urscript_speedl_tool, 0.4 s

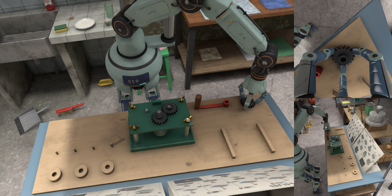R 401 768 653, 0 100 0, 48 0 -88, 53, tips 0 -34 147, 30 18 146, -30 18 146. Base. Camera 795, -6 74 67, 100 8 0

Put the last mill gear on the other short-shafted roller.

speedl(in_tool([-0.010, -0.002, -0.018, 0.00, 0.00, 0.00]), a=5)
rq_move(190)
set_thumb([0.000, 0.018, -0.009])
set_index([-0.022, -0.013, -0.014])
set_middle([0.020, -0.015, -0.014])
set_base([0.000, 0.000, 0.000])
